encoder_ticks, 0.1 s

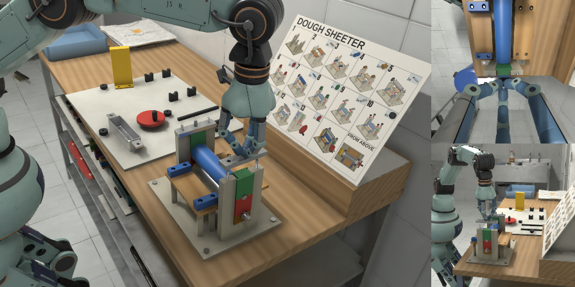R joints 52 44 47 7 86 -22, 396 -496 237, 0 2 -100, 86 -52 -1, 2, tips 0 -9 146, 9 5 147, -7 4 146. Torso joints 280. Base. Camera 13 -978 660, 46 69 -56, 84 -54 2
2644,2551,2578,2127,3023,1802,2,0,-9,146,9,5,147,-7,4,146,280,0,0,2048

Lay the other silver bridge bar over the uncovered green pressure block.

2648,2562,2564,2140,3037,1803,0,0,3,140,-8,-5,136,7,-4,136,280,0,0,2048
